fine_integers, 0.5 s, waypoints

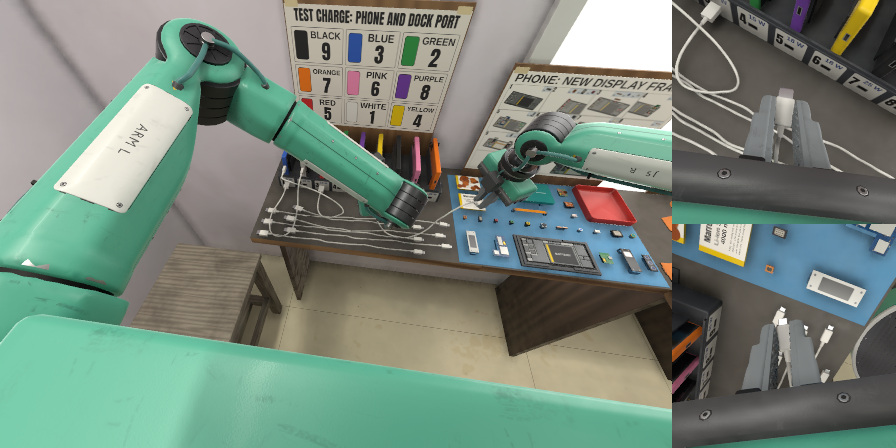R 606 -286 133, 16 6 -98, -87 -46 -17, 11. L 602 -16 103, 66 26 -71, 36 -93 0, 15. Base. Camera 128 7 631, 58 8 -81, 14 -99 0
60636,-28558,13313,-25701,15439,-1628,1060,60231,-1594,10271,-27291,-5116,-11272,1477,0,0,0

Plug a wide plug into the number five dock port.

61161,-21497,12894,-22996,8738,-951,0,65179,2322,7007,-29019,111,-11905,0,-3,-1,-1
